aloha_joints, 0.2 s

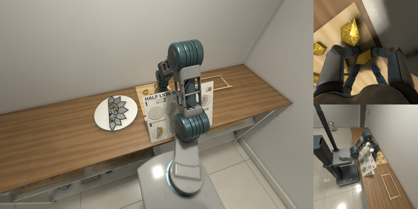R joints 25 -26 25 123 0 33 -104, 537 -63 28, 0 0 -100, -26 97 0, 58, tips 0 -39 158, 38 0 157, 0 38 158, -39 0 157. Torso joints 576. Base. Camera 12 140 741, 59 -19 -79, -30 -95 0
[0.438, -0.461, 0.430, 2.141, 0.001, 0.573, -1.812, 0.36, 0.000, -0.039, 0.158, 0.038, 0.000, 0.157, 0.000, 0.038, 0.158, -0.039, 0.000, 0.157, 0.576, 0.000, 0.000, 0.000]

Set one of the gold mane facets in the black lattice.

[0.439, -0.461, 0.435, 2.144, 0.001, 0.562, -1.813, 0.36, 0.000, -0.038, 0.158, 0.038, 0.000, 0.157, 0.000, 0.038, 0.157, -0.038, 0.000, 0.157, 0.576, 0.000, 0.000, 0.000]
